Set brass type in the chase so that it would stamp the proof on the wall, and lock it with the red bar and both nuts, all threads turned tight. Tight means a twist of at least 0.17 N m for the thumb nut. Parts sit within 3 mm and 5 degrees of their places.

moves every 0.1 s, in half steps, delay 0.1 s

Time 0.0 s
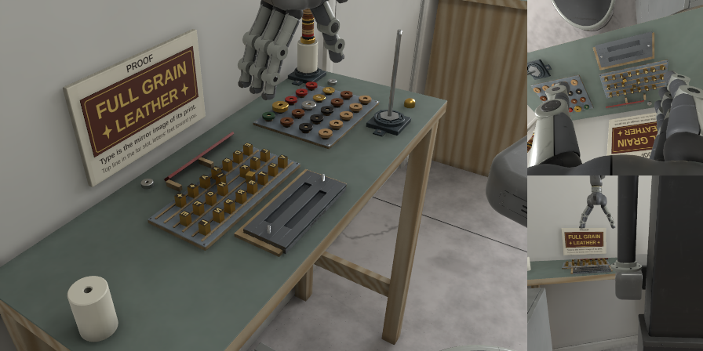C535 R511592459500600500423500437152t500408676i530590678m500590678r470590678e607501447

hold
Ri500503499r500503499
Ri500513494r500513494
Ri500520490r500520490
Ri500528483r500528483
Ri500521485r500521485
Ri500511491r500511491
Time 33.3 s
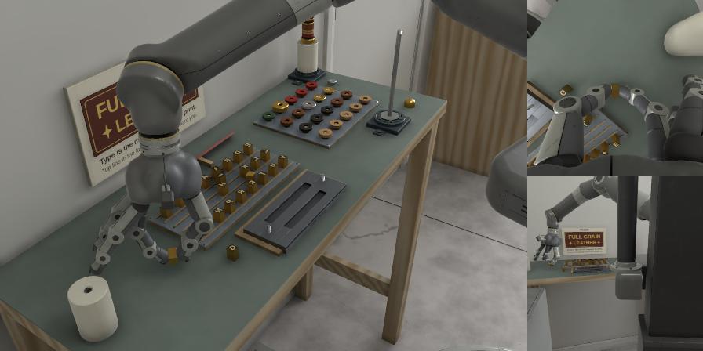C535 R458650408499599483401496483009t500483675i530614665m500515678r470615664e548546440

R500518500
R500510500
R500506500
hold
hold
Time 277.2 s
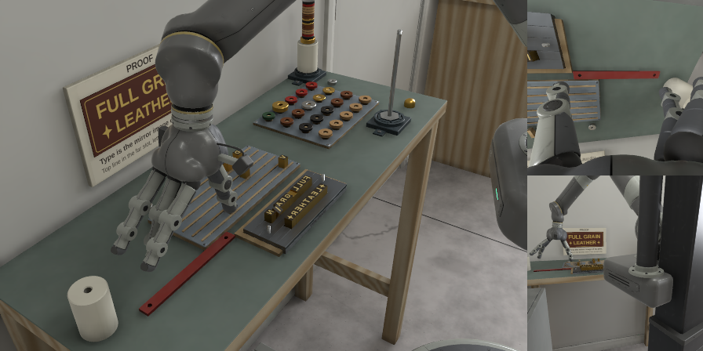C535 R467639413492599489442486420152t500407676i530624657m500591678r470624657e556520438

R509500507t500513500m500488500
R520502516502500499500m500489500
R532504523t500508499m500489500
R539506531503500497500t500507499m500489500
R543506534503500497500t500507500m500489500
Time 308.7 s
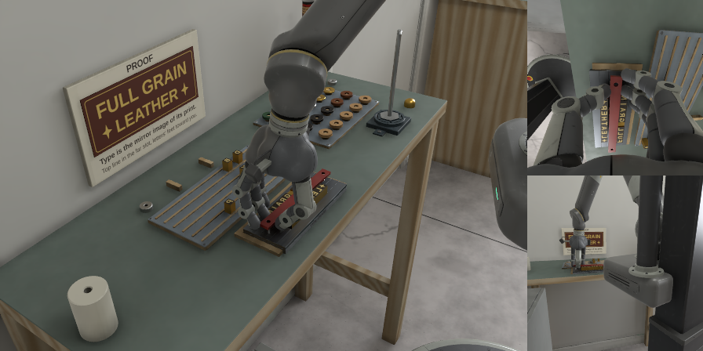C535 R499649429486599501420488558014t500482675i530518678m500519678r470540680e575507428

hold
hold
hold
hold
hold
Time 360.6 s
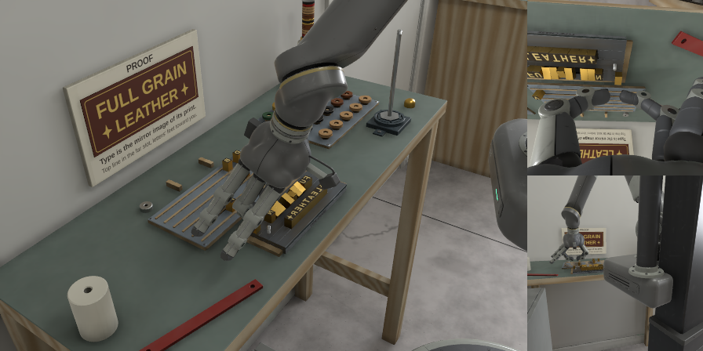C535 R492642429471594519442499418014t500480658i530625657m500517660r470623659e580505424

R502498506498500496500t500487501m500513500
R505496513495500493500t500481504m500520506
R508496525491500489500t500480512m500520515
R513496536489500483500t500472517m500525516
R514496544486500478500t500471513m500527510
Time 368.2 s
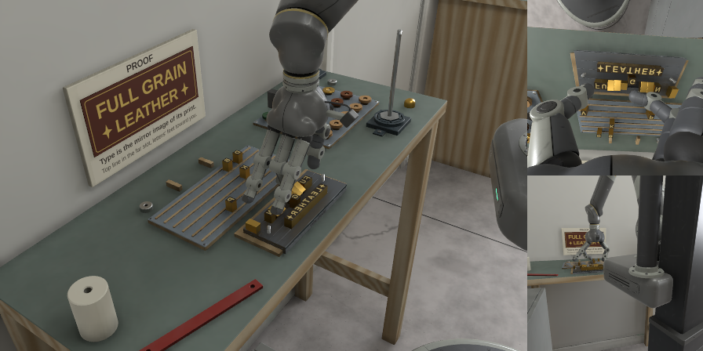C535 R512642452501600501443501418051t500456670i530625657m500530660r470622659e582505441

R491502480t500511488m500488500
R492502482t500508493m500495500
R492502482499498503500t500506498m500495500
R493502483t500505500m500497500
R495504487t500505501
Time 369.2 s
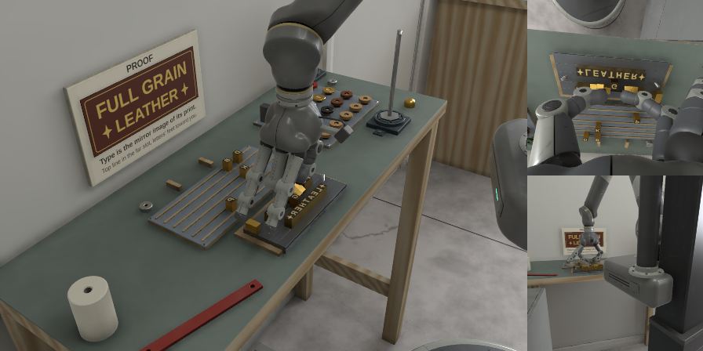C535 R509646444500600500444500417018t500477658i530625657m500518660r470622659e578506440

R500510500t500502498i500498502m500494497r500501499
Rt500502500i500499500m500499500r500502498
R500502500t500503499i500499501m500496499r500502498
Rt500502501i500502498m500503502r500504496
Ri500504496
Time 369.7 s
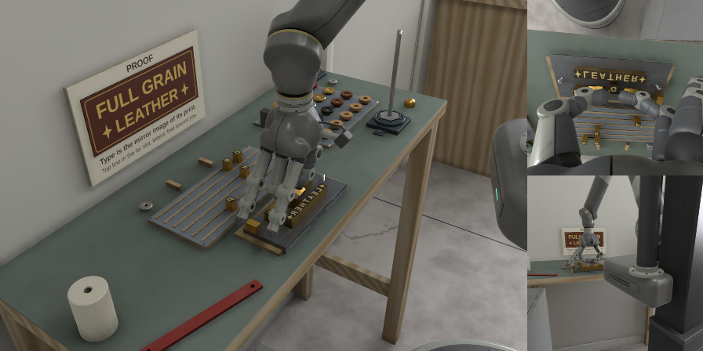C535 R508647444500600500444500417013t500479657i530622659m500515659r470621660e577507440

Ri500503497m500503501r500505496
Ri500503497r500503497
R501502502500498500500r500503497
R503508501499494498500r500501499
R504512500499490498500
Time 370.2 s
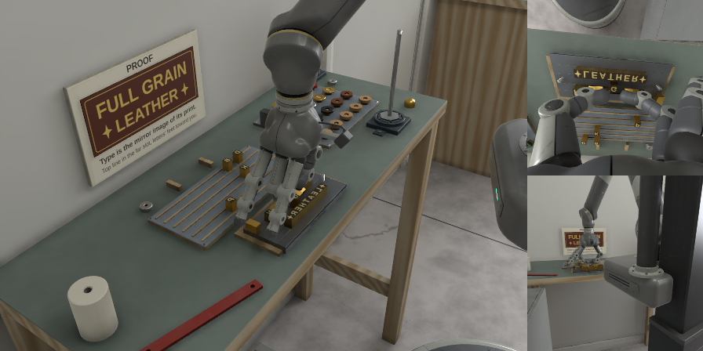C535 R509648444500600500446500416015t500480658i530622659m500518660r470625657e577507441

R502512499
R500510500
R500506500
hold
hold
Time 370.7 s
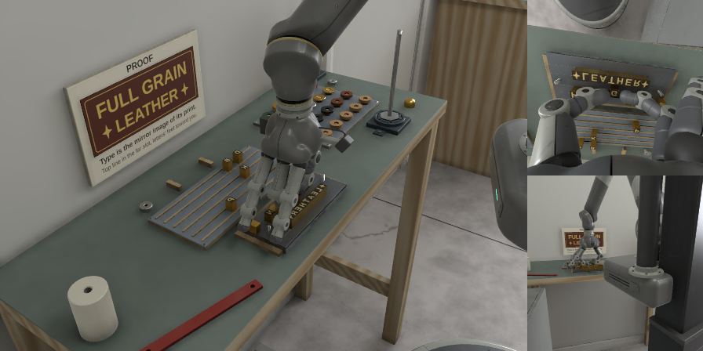C535 R509650444501600500448500414015t500480658i530622659m500518660r470625657e575508441

R500500500t500504500i500503497m500496500
Rt500504498i500501499m500494497r500498502
Rt500503500i500503497m500497500r500499500
Rt500504498i500502498m500493497r500498502
Rt500509495i500499501m500487493r500495504
Rt500500499i500504497m500499500r500501499
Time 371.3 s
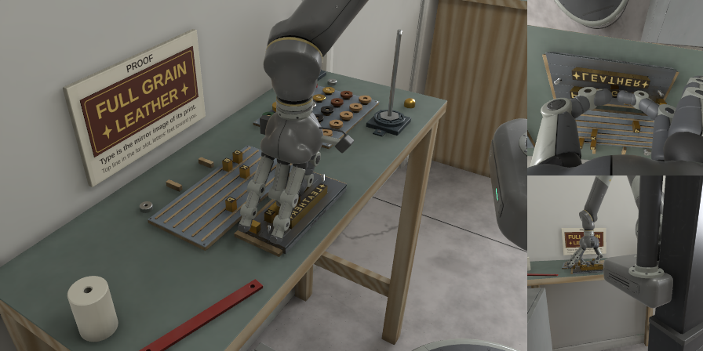C535 R509650444501600500448500414007t500483658i530620661m500513659r470623659e575508441

Rt500503498i500502498m500494497r500498502
Rt500506497i500497502m500490495r500492506
Rt500506497i500492506r500492506
Ri500493506m500491496r500492506
R500498500t500505497i500496503m500492496r500492505
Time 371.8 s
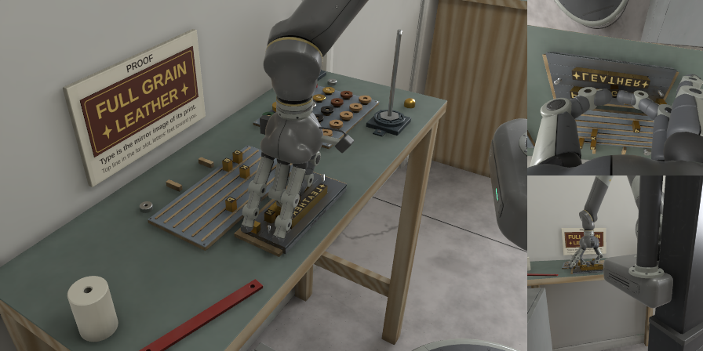C535 R509650444501600500448500414007t500483658i530611668m500513659r470614665e575508441

Rt500505498i500498501m500493497r500492505
Rt500504498m500494497r500492505
Rt500503498i500498501m500495498r500492505
Ri500497502m500496498r500492505
Rt500502499i500498501m500497499r500496502
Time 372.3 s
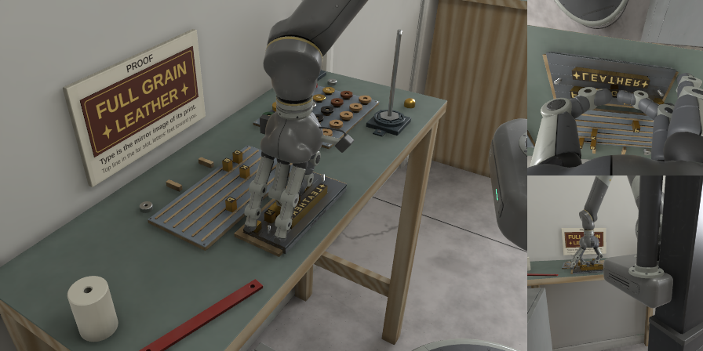C535 R509650444501600500448500414007t500483658i530608670m500513660r470603673e575508441

Ri500500499r500501499
Ri500502498r500504497
Ri500509494r500509494
Ri500514490r500515490
Ri500514489r500514490
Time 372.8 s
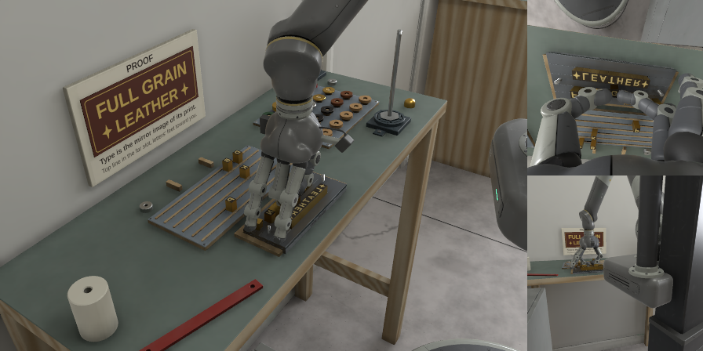C535 R509650444501600500448500414007t500483658i530614665m500513660r470610668e575508441

Ri500512490r500512491
Rr500508494
hold
Rr500504497
Rr500504497
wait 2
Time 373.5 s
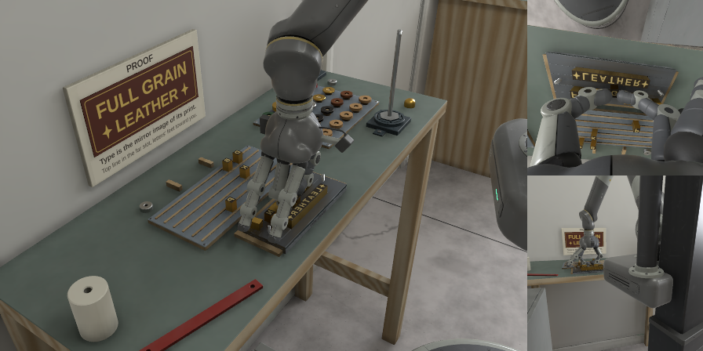C535 R509650444501600500448500414007t500483658i530626656m500513660r470627655e575508441

R494498502498508496500
R489498505495514493500
R484500509493510490500
R483500511490504487500
R486500508491500489500
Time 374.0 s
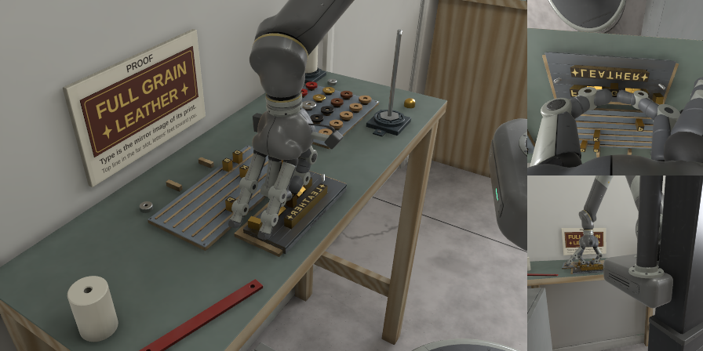C535 R506650446508600495443500418007t500483658i530626656m500513660r470627655e570511444

R492500506494500492500
R497502503
hold
hold
R500500500
hold
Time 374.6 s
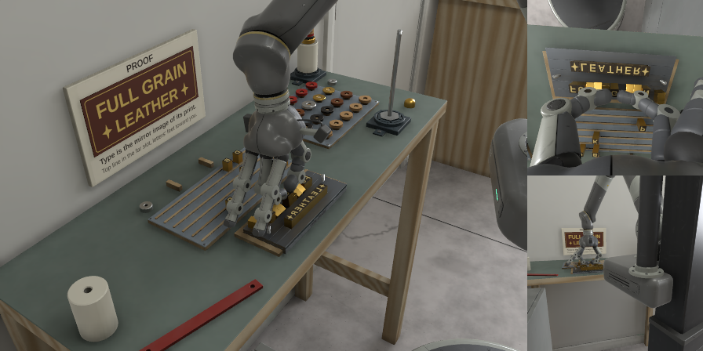C535 R505650447512599492443501418007t500483658i530626656m500513660r470627655e568513446

hold
R500500500497500499500
R498502501497502499500
R496502502
R497500503
R501500502502500504500
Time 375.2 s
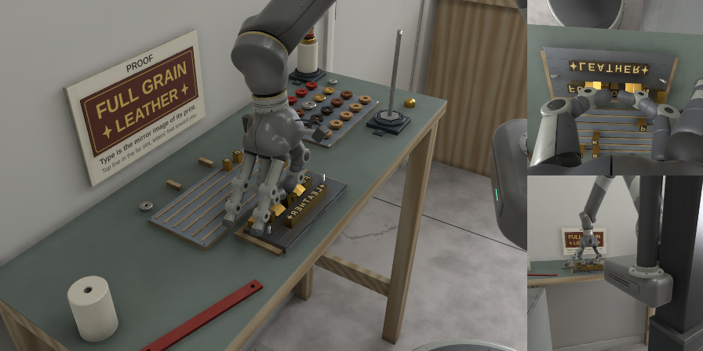C535 R504650447512599491442500419007t500483658i530626656m500513660r470627655e567513446

R503502501505500507500
R504502498507500510500
R503502497507500510500
R504502498506500508500
R504502500505500507500
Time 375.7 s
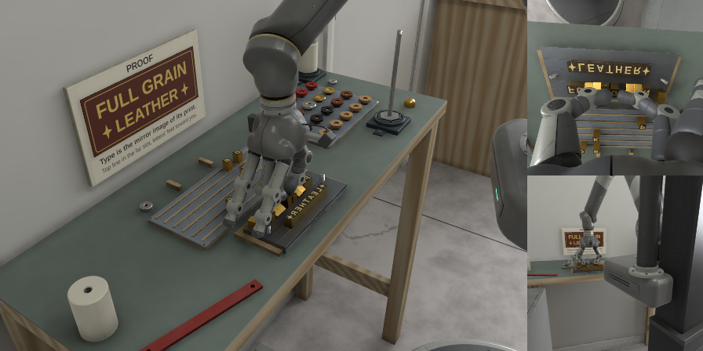C535 R505651447504600496442499419007t500483658i530626656m500513660r470627655e570511444

hold
hold
hold
Rm500498499
R500500500t500501500m500499500
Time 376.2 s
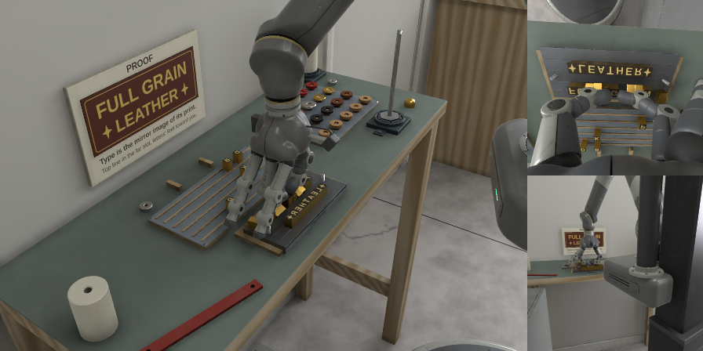C535 R505651447503600497442499419007t500483658i530626656m500513660r470627655e571510443

Rt500499500m500501500
Rt500497500m500502500
Rt500496500m500504500
Rt500498500i500500501m500504500r500499501
Ri500499501
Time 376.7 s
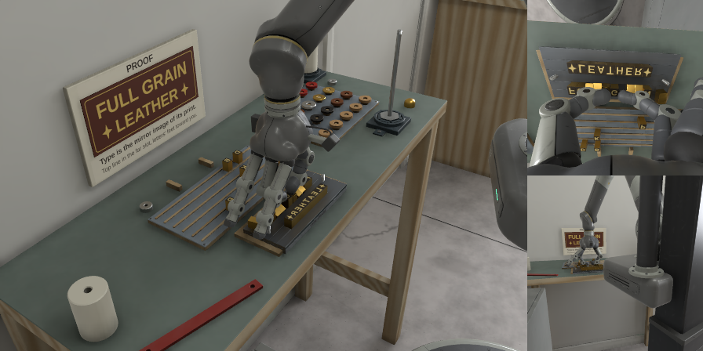C535 R505651447503600497442499419013t500480658i530626655m500516660r470627655e571510443

Rr500498501
Rr500499501
R500498500i500502498
R500494500
R500486500
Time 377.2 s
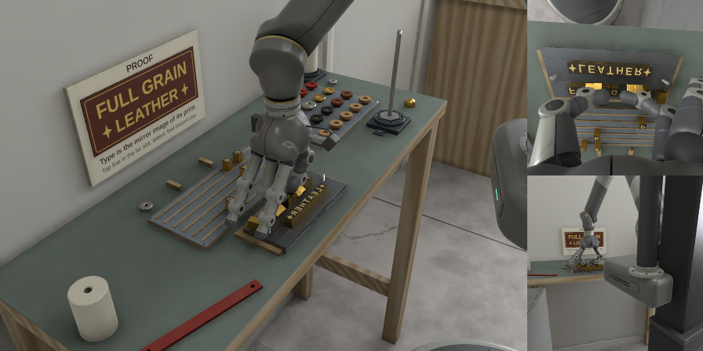C535 R505651447503600497442499419014t500480658i530623659m500517660r470626656e571510443

R499480503
R498474505
R499472507
R500480504
hold
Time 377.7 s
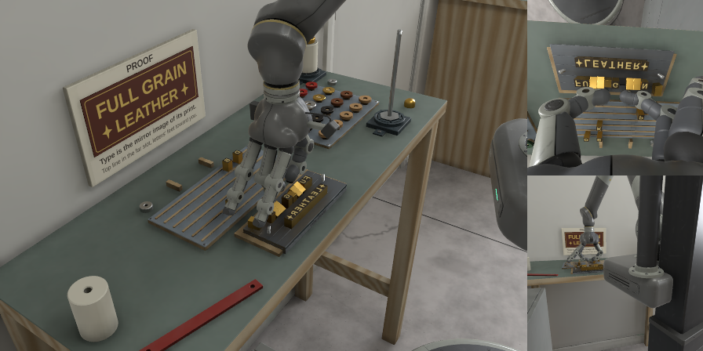C535 R505645448503600497442499419014t500480658i530623659m500517660r470625657e575508443

hold
hold
R501496502499500498500t500496500m500504500
R500490504498500496500t500487501m500513500
R499492507498500494500t500482503m500520506
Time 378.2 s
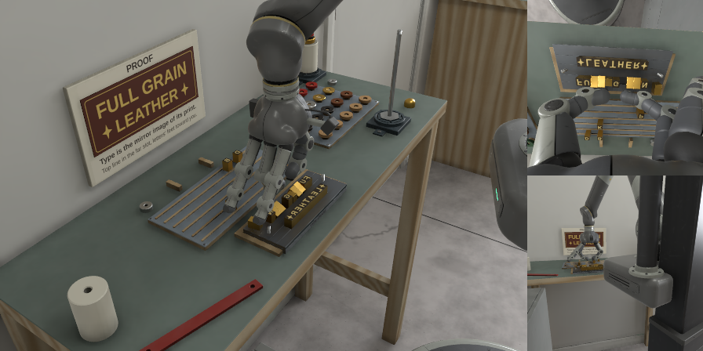C535 R505644448504600497442500419022t500476658i530623659m500522660r470625657e575508443

R498496510495500493500t500481511m500525518
R498500512494500492500t500474517m500522515
R497500512493500490500t500473513m500524509
R497500512493500488500t500469508m500525503
R497500512493500488500
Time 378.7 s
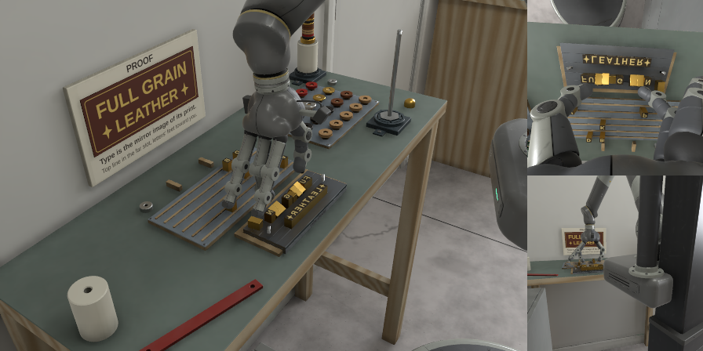C535 R504643451513599491442500419097t500439676i530623659m500560678r470625657e571511447

R497500512493500490500
R499500513493500490500t500497499
R499500513493500490500
R497502512493500490500
R496502510493500490500
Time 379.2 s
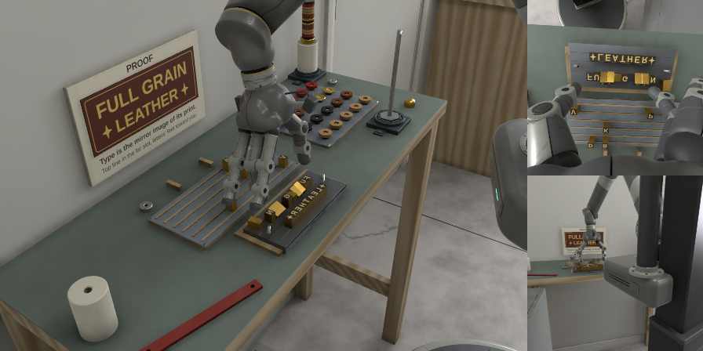C535 R504643455522596485442501419119t500428676i530623659m500570678r470625657e565516451

R498504512496500491500
R498504512497500493500
R499504507495500493500
R498508505496500495500
R500512504498500494500
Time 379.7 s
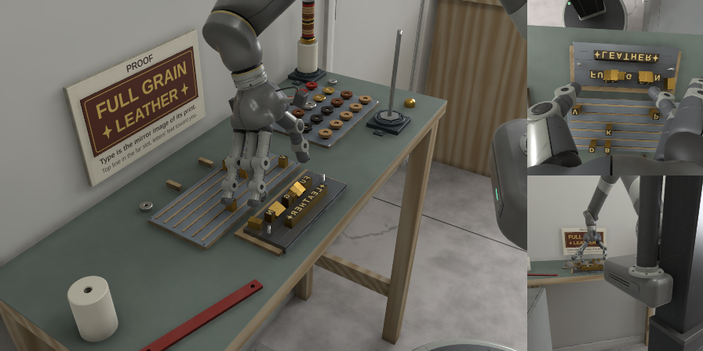C535 R503644457529594481442501418119t500428676i530623659m500570678r470625657e561520454

R501512502
R500512500500500500500
R502516499501500502500
R504518498502500504500
R504516498
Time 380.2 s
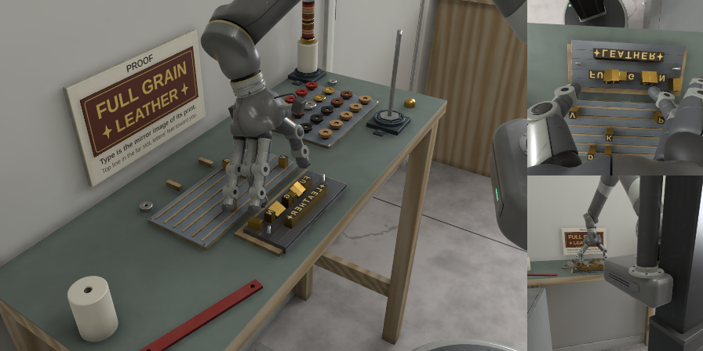C535 R504649457529594481442502418119t500428676i530623659m500570678r470625657e559522455

R501510497
hold
R502502499
hold
hold
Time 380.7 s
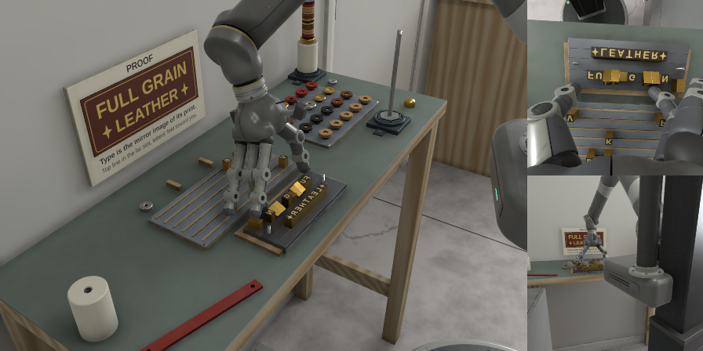C535 R504650457529594481442501419120t500428676i530623659m500571678r470625657e559522455

hold
R501500497
R503498497
R505500496
R507502495
R507500495503498503500m500499500
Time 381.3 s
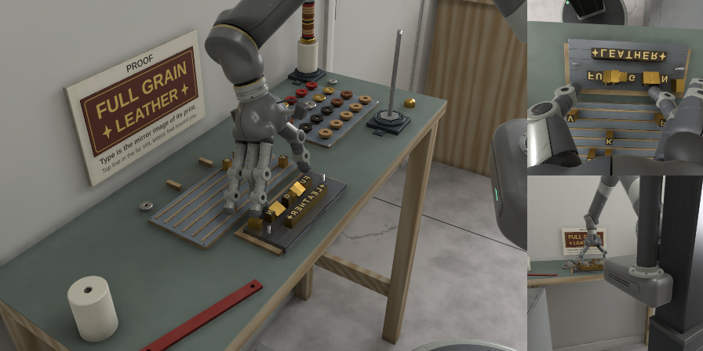C535 R504650457528594481441501419120t500428676i530623659m500571678r470625657e559521455

R508496492508498508500
R509492492510496513500
R511492491513496516500m500499500
R515492489515496520500
R515492489518496521500
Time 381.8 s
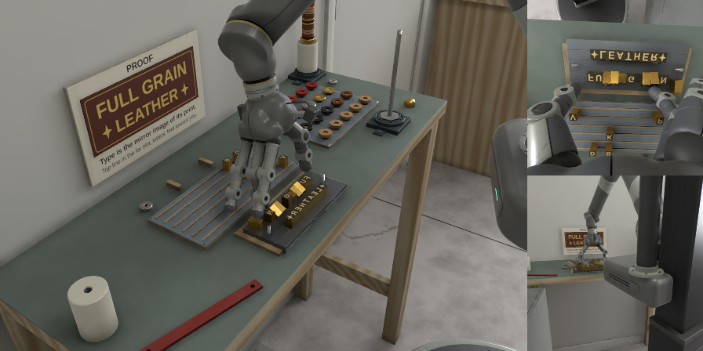C535 R505648456517598489441501419120t500428676i530623659m500571678r470625657e568513449

R517492489518496521500
R517494489518496521500
R517496489518496523500
R517498489520498522500
R517500489519498520500m500498501
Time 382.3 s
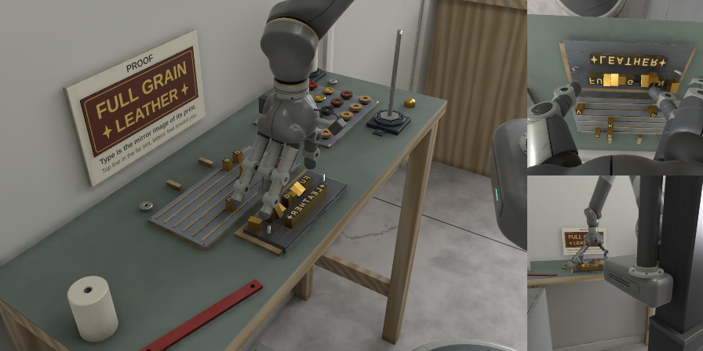C535 R508646454494600505441500420120t500428676i530623659m500571678r470625657e581505440

R515500489517496519500
R514502492515496515500
R511504491514498512500
R508504492510498509500
R507504495509498505500m500497501
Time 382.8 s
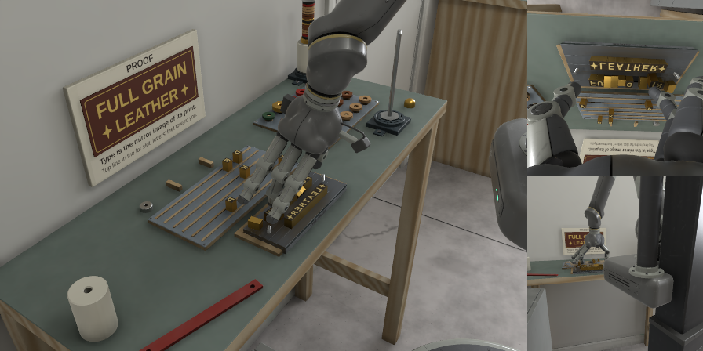C535 R511645452477596517441500419121t500428676i530623659m500571678r470625657e589502434

R507504497
hold
R504506498
Rm500497501
R503506501
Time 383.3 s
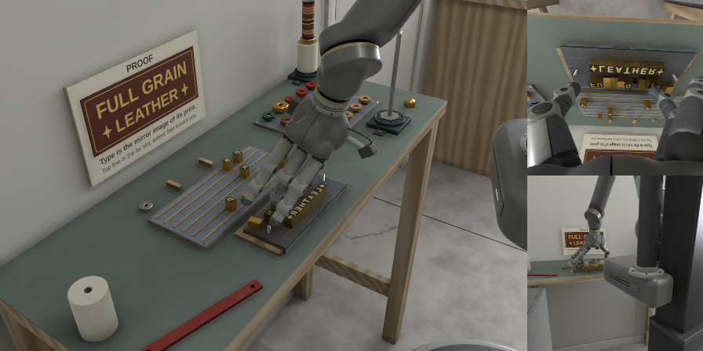C535 R511645451475595518441500419120t500428676i530623659m500571678r470625657e590501433

hold
hold
R501504502m500496501
hold
R501502502
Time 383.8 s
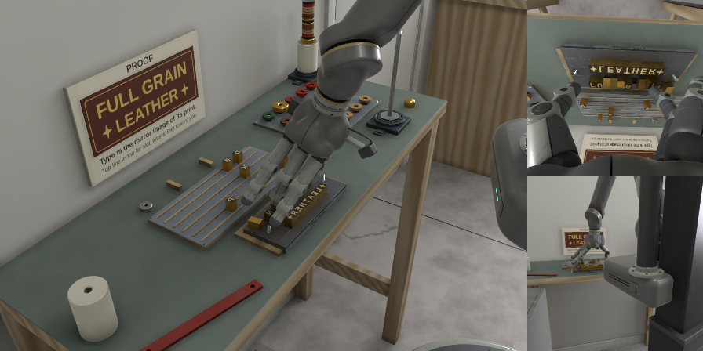C535 R511644451475595518441500419120t500428676i530623659m500571678r470625657e590501433

hold
R501500502
hold
R499500503
R499498503
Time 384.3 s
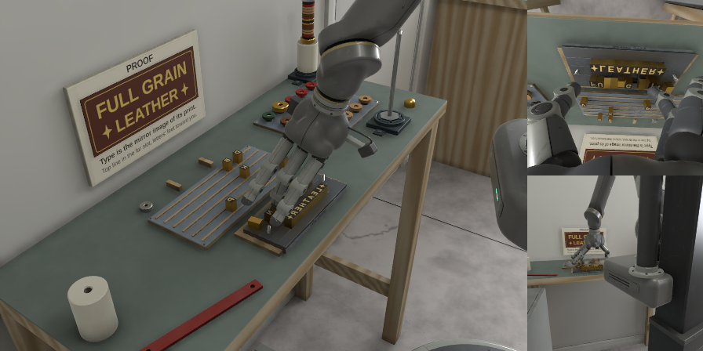C535 R512644451476595519441501419119t500428676i530623659m500569679r470625657e590501433

R498494505498500494500m500498500
R498492510493500490500m500499500
R498494525488500481500m500502500
R498496542483500475500
R500498556479500470500m500502499
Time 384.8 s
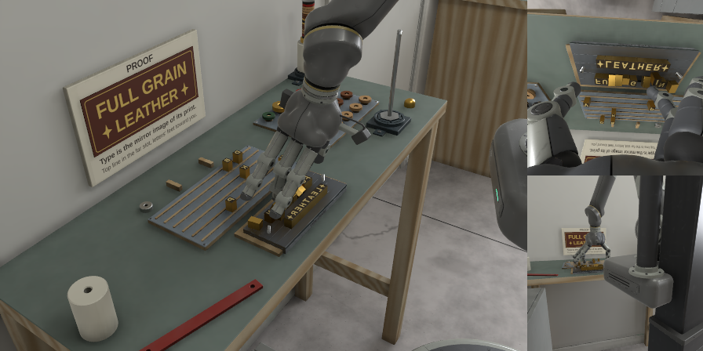C535 R511643456488599511442502419119t500427676i530623658m500569679r470625657e587503438

R501502563476500469500
R503510559476500469500
R506518554476500469500m500501500
R505520537478502468500e431548547
R505520522479502470500
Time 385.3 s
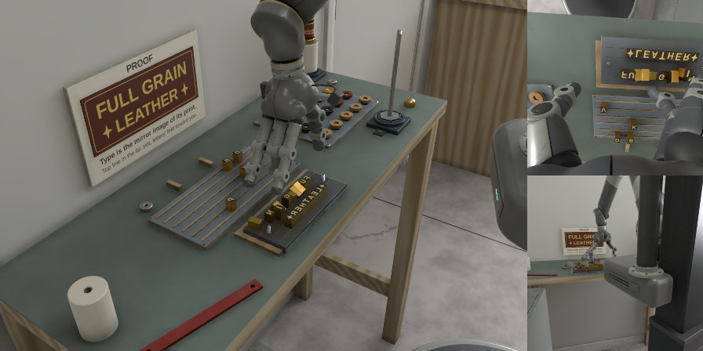C535 R513646470518598489442501419120t500428676i530623658m500571678r470625657e571513453

R503518507484500478500
R503516503493500488500
R504512500498500494500
R504508498
hold
